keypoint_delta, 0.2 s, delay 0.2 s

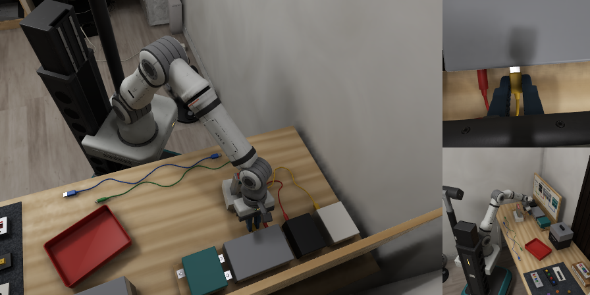R 178 888 296, 12 94 -32, -93 0 -36, 14. Base. Camera 940, 7 84 54, 100 -9 0

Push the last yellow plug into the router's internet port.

R503501491489497489515497499
